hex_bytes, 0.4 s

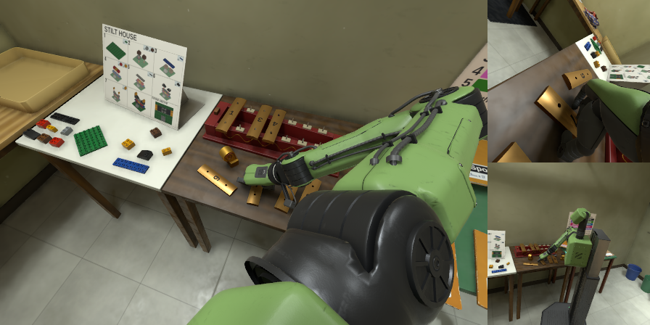R 43 630 382, 8 96 29, -97 0 25, 26, tips 15 18 106, 16 75 106, 6 43 74, -10 40 66. Base. Head -46 53. Camera 626, 0 79 61, 100 0 0

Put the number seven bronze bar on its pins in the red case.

800800800800800800C6E8058428068017B8805800800800800800800800800800800800
